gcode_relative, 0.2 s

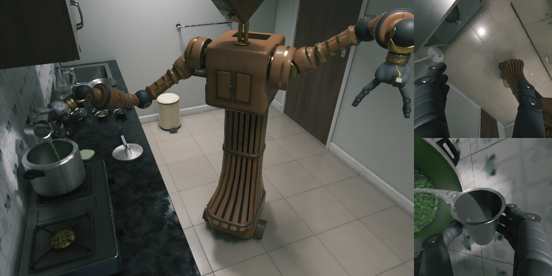R 794 -608 370, 87 -35 -34, 25 -29 92, 53, tips 0 -40 145, 23 31 147, 0 31 147, -23 29 146. L 425 602 537, 0 0 -100, 0 -100 0, 126, tips 0 76 145, 23 -74 147, 0 -74 147, -23 -74 147. Camera 1448 438 983, -76 -34 -55, -41 91 -1

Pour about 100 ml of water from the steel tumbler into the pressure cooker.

T1 G91 G1 X0.1 Y0.7 Z1.3 A-0.9 B0.4 C0.5 S38.2
